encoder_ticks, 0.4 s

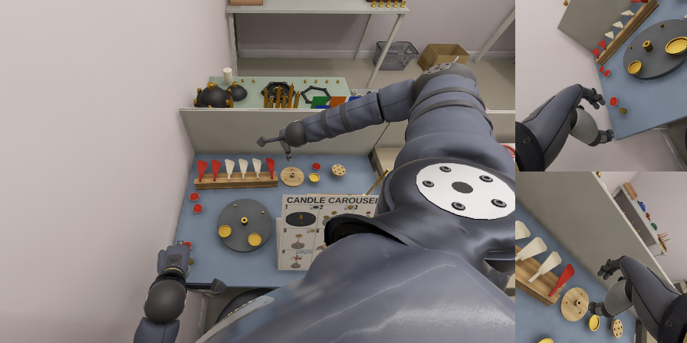R joints 72 69 -114 102 26 -55 95, 482 -443 937, -7 -11 -99, 88 -48 -1, 56, tips 15 11 125, 24 82 125, 6 82 125, -10 40 66, -22 39 60. L joints -13 14 -42 120 -19 -68 14, 341 55 905, 11 19 -98, -88 47 0, 52, tips 15 -13 125, 24 -80 126, 6 -80 125, -10 -41 66, -21 -39 59. Torso joints 875. Base. Head -35 55. Camera 108 -42 1575, 46 -33 -82, -58 -81 0
2871,2829,755,3203,2344,1424,3125,56,15,11,125,24,82,125,6,82,125,-10,40,66,-22,39,60,1901,2210,1574,3417,1830,1273,2204,52,15,-13,125,24,-80,126,6,-80,125,-10,-41,66,-21,-39,59,875,0,0,2048,1644,2678

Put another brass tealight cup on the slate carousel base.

2780,2867,693,3132,2169,1558,3221,56,15,12,124,24,82,125,7,82,125,-10,40,66,-22,39,59,1902,2210,1574,3417,1830,1272,2204,52,14,-12,125,24,-81,126,6,-80,125,-10,-41,66,-21,-39,59,875,0,0,2048,1646,2678
